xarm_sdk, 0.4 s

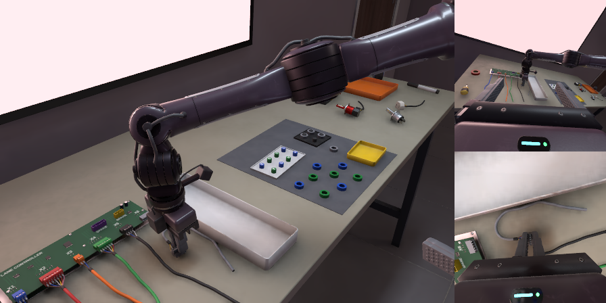R 581 -363 22, -14 -9 -99, -43 90 -2, 9. L 478 92 346, 28 -95 -12, -92 -30 26, 110. Camera 653 251 589, -24 -84 -49, -96 27 1
right.set_servo_cartesian([580.5, -362.7, 21.8, -178.7, -9.3, -154.5])
right.set_gripper_position(69)
left.set_servo_cartesian([478.2, 91.5, 345.8, 114.6, -73.5, -7.6])
left.set_gripper_position(850)

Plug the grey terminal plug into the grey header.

right.set_servo_cartesian([580.2, -361.8, 39.3, -178.2, -9.0, -155.0])
right.set_gripper_position(0)
left.set_servo_cartesian([478.2, 91.7, 345.8, 114.7, -73.5, -7.6])
